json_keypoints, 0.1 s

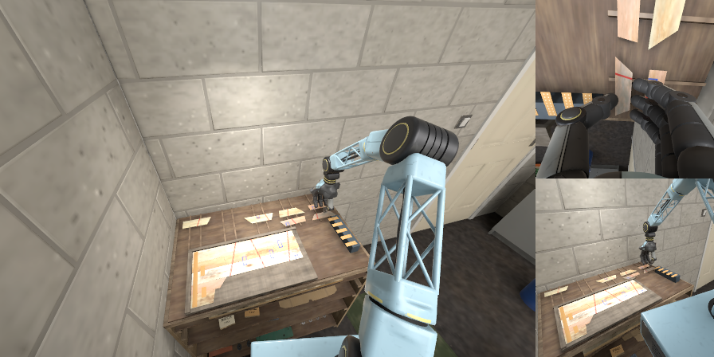R 786 -149 89, 0 1 -100, 98 21 0, 21, tips 0 -23 176, 30 21 178, 0 21 178, -30 21 178. Base. Camera 26 198 886, 79 -4 -61, -5 -100 0
{"arm": {"points": [786.3, -150.0, 208.9, 765.7, -153.6, 89.0, 806.1, -145.0, 88.9], "thumb": [0.0, -23.3, 175.6], "index": [30.3, 21.4, 178.1], "middle": [0.0, 21.2, 178.1], "ring": [-30.3, 21.2, 177.7]}, "base": [0.0, 0.0, 0.000]}

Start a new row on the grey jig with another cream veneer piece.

{"arm": {"points": [785.5, -148.4, 185.6, 765.8, -153.2, 65.6, 806.1, -144.2, 65.7], "thumb": [0.0, -23.3, 175.8], "index": [30.3, 22.0, 178.2], "middle": [0.0, 21.8, 178.1], "ring": [-30.3, 21.1, 177.7]}}
